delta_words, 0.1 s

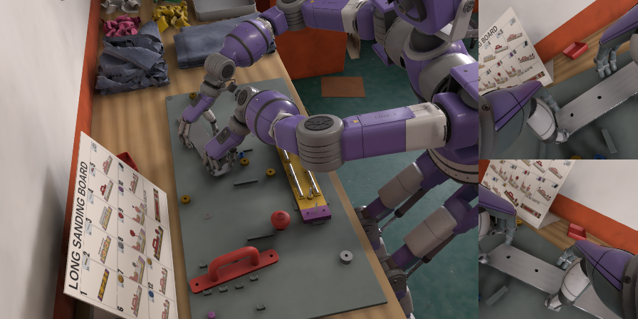R -170 888 1005, 10 97 -22, -90 0 -43, 68, tips 15 6 124, 21 88 125, 4 88 125, -12 89 121. L -110 882 879, 0 100 0, 90 0 44, 26, tips 15 -18 124, 15 -73 125, 6 -45 63, -10 -43 56. Base. Camera 915, -5 70 72, 100 7 0

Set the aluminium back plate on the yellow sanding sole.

R right 0 close 1t500500500i500500500m500500500r500500500 L up 10 tipaway 0 close 15t500491498i501510498m500500500r500500500 B500500500
